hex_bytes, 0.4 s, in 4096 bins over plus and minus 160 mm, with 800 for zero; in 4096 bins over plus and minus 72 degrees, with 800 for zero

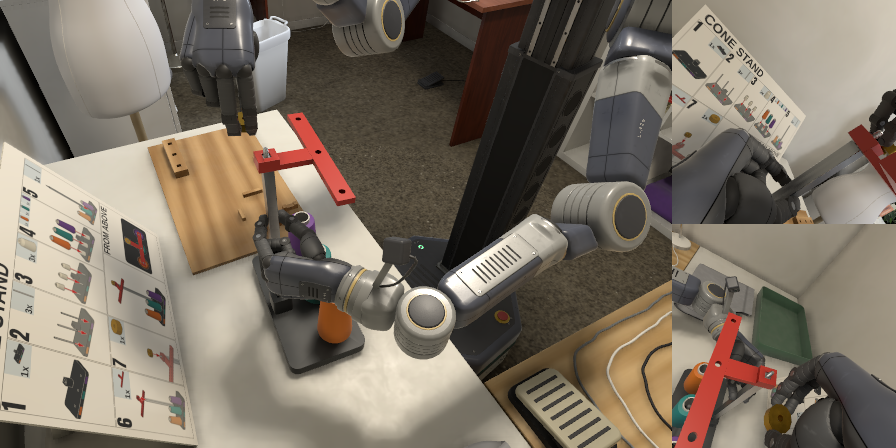R -102 305 470, 0 100 1, 6 1 -100, 21, tips 15 26 124, 24 62 125, 6 63 125, -10 42 56, -22 41 51. L -70 432 418, -39 0 92, 92 -1 39, 1, tips 16 -36 124, 16 -58 125, 7 -45 63, -10 -43 56, -22 -42 51. Base. Camera 663, 2 72 69, 100 -3 0

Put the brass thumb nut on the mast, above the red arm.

932A307567FB804709EE48008008008008008008008008008008008008008008008008027FC800800800FFF800800800800800800800800800800800800800800800800800800
